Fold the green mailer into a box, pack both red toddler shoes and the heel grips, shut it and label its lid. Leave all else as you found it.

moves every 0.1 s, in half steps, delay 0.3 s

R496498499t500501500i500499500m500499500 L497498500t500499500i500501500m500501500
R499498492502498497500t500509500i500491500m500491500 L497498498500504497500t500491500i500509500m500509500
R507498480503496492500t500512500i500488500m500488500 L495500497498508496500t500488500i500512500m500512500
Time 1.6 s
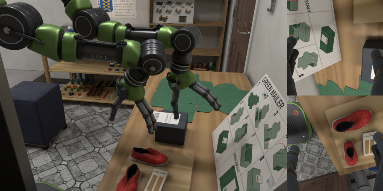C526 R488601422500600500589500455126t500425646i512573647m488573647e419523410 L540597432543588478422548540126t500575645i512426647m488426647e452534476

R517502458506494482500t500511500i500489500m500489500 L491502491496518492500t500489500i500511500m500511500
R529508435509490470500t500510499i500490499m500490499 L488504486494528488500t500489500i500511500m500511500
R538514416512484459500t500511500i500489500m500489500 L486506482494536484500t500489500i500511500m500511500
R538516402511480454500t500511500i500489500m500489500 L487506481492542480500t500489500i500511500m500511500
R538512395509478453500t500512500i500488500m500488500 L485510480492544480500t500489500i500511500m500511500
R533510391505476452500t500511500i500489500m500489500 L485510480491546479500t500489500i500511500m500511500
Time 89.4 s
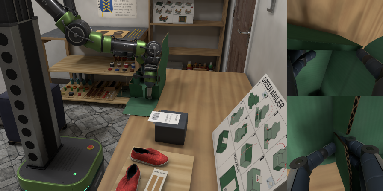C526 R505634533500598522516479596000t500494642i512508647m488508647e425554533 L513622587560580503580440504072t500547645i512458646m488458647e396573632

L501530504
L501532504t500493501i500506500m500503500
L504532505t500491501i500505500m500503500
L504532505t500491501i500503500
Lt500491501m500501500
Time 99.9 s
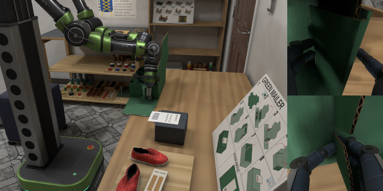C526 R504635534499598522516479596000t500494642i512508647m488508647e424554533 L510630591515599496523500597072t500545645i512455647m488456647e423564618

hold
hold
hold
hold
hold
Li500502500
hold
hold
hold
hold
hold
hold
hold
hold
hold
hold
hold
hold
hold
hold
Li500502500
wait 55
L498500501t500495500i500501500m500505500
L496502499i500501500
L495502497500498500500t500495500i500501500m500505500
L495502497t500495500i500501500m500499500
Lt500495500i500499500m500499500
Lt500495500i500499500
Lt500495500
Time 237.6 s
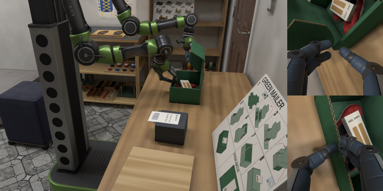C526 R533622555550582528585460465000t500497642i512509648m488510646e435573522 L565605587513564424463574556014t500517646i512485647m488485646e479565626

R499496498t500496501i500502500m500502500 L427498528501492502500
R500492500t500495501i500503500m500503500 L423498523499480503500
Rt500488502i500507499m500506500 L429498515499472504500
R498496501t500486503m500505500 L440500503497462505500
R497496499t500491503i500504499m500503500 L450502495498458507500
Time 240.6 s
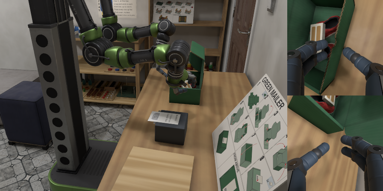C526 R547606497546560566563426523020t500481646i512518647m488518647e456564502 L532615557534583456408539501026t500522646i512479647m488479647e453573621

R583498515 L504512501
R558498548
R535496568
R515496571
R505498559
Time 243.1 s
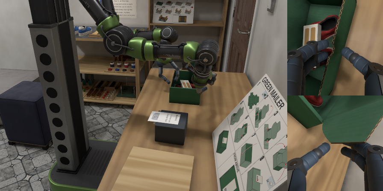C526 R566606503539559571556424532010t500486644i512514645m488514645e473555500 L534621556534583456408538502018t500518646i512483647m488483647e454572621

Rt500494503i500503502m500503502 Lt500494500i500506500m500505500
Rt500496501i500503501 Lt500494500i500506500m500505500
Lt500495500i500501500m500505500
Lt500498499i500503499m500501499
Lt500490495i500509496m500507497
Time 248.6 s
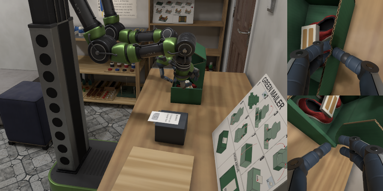C526 R551605513542564565556426537013t500484645i512514647m488515647e456566509 L534622555535582455408539501000t500503642i512490647m488490646e455572620

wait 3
R500500500
hold
hold
R499492496 L497508503t500491496i500511496m500510496
R497482491 L497504503503498501500t500499500i500501500m500501500
R494466483499500496500 L497498503t500502500i500499500m500499500
R491452480497498492500 L498494501501496502500t500503500i500498500m500498500
R494438483491492486500 Lt500504500i500497499m500497499
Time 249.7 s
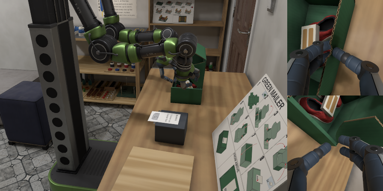C526 R551604512541564565556426537013t500484645i512514647m488515647e456566509 L534622555534583455408539501000t500503642i512489648m488489647e455572620

R499430490485486480500 Lt500510501i500492499m500493499
R508426497477478476500 Lt500516503i500491500m500491500
R511424503473474475500 L497496503i500493500
R517424507468470475500 L495488504t500508502m500496501
R518422509467470475500 L491476503t500503501m500499500
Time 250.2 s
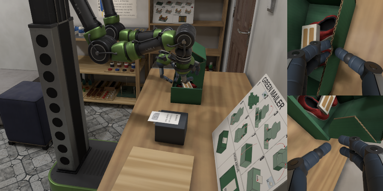C526 R551594509543564563547424545013t500484645i512514647m488515647e455566508 L534622555534583456408538500014t500513643i512482647m488483646e455572620

R520422508467470475500 L485456505501502497500
R518422511468470475500 L480440511501504497500
R519426513471472476500 L481436525499510490500
R519432519474474477500 L487442538499514484500
R521442533479480482500 L494458546498518480500
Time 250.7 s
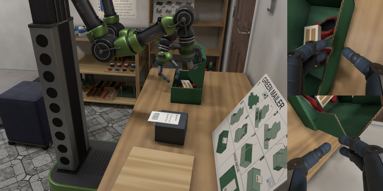C526 R555579510543570557524430567013t500484645i512514647m488515647e459565510 L533617556535583456408539501025t500522645i512479647m488479647e454572621

R523454545485486488500 L498472545499520479500
R523468558 L502482544499522479500
R522478566 L504486543499522479500
R517488572499500498500 L506488542502522480500
R512496576 L505488540502522480500
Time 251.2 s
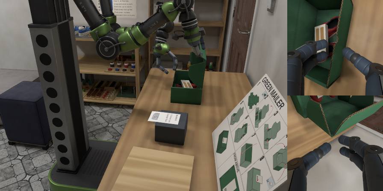C526 R559569516543573553507438578013t500484645i512514647m488515647e464563512 L532608563539578451414549510025t500522645i512479647m488479646e448573624

R510500577 L505488540504522480500
R509504577 L505488540504522480500
R509504577 L509488539504522482500
R507504580 L512488536503522484500
R509504577 L516488535503522484500
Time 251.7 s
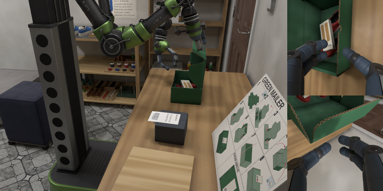C526 R562568530544573553507438578013t500484645i512514647m488515647e466562518 L533606571541574446423560523025t500522645i512479647m488479646e445574627

R507504573 L518488534505524484500
R505504561 L518488534505524484500
R504502549 L519486532505524484500
R502500531 L519488532506524485500
L518488530506524485500
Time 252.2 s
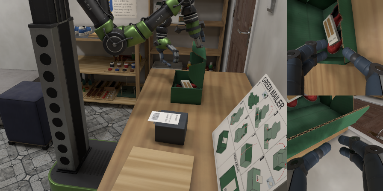C526 R564569544544573553507438578013t500484645i512514647m488515647e466561523 L536604577540570442434567535025t500522645i512479647m488479646e444574627

L519488532506524487500
L519488532506526487500
L521486531506526487500
L521486533508526487500
L528482539510532486500
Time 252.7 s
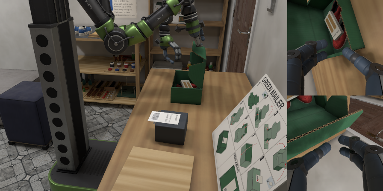C526 R565569548544572553507438578013t500484645i512514647m488515647e467561525 L540602583537569438447571547025t500522645i512479647m488479646e447574627

L536480545512540485500
L549478541512546485500
L565476531511550488500
L582476513510550492500
L596476496510550499500
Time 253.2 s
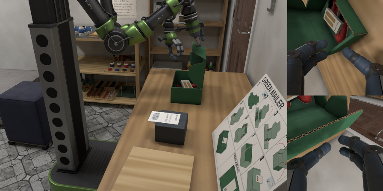C526 R565569548544572553507438578013t500484645i512514647m488515647e467561525 L546599590529570434466571561025t500522645i512479647m488479646e454573627

L603478485508548499500
L607478479506546498500
L608478477502546493500
L608478477499546485500
L606478476496546480500
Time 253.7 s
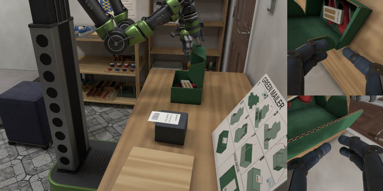C526 R565569548544572553507438578013t500484645i512514647m488515647e467561525 L565595590506573432493568573026t500522645i512479647m488479646e477566625

L602480471495544478500
L591482451494536483500
L573486428498528486500
L543490400499516490500
L512494382
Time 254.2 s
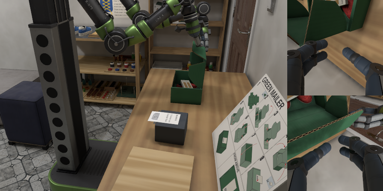C526 R565569548544572553507438578013t500484645i512514647m488515647e467561525 L583592585494571430519570569026t500522645i512479647m488479646e498553622

L491496389
L481498409499500498500
L484498444
hold
hold
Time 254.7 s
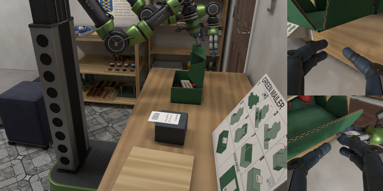C526 R565569548544572553507438578013t500484645i512514647m488515647e467561525 L587591566492571430526569567026t500522645i512479647m488479646e503547613

hold
hold
hold
L496498499
hold
R496498499
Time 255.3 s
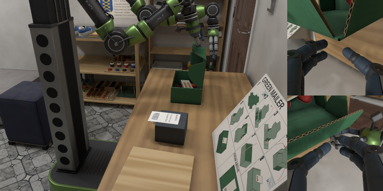C526 R565569548544572553507438578013t500484645i512514647m488515647e467561525 L586591563492571430526569567026t500522645i512479647m488479646e502547612

hold
R496496499
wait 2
R497498499
hold
R494502500 L495498497t500496500i500505499m500504500
R478518505499502496500 L485498488t500495500i500506500m500505500
R459534509499506492500 L473496475
R443548512498508488500 L460494467i500502500m500501500
R437552512498512488500 L451492461t500491497i500507498m500507498
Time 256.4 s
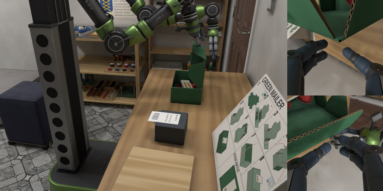C526 R564570548544572553507438578013t500484645i512514647m488515647e466562525 L586591562492571430526569567020t500519645i512482647m488481647e502548612

R441556511498512486500t500500501 L447492461t500497499i500504499m500503499
R449560511498512486500t500499501 L444496459500502500500t500491496i500508497m500508497
R463564508 L450496462t500503502i500498501m500499501
R473564507498506494500 L455500464499500498500t500504502
R485560505t500497501 L464498468
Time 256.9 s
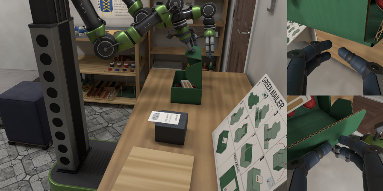C526 R555578550552570549507439579012t500486645i512514647m488515647e449569525 L579590556492571430526569567008t500512644i512488646m488487645e496552610

R491556503499502498500 L471500476499498498500
R488548502t500494502 L470498485499496496500
R482542502503502501500 L465502497499494496500
R472542505506504506500t500494502 L455504504498492494500
R466544505511508513500t500494502 L448506509497492492500
